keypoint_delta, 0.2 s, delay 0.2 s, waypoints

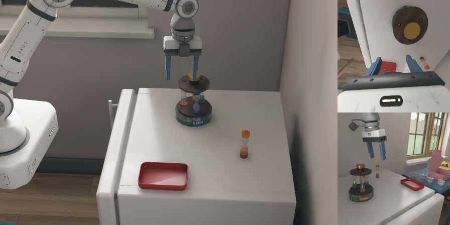R 24 965 1461, -5 98 -20, 99 7 11, 70. Camera 1174, -1 60 80, 100 2 0

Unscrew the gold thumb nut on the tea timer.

R541500541522512601499498490
